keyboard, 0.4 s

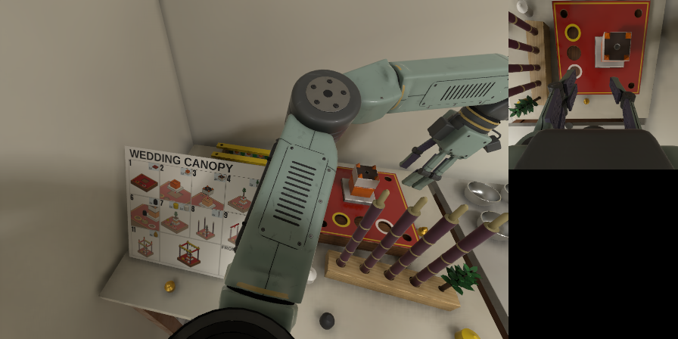R 382 379 383, -28 96 6, 20 0 98, 57. Base. Head -14 44. Camera 1345, 0 70 72, 100 0 0

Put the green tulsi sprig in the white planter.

> d47 f5 s97 e2 j1
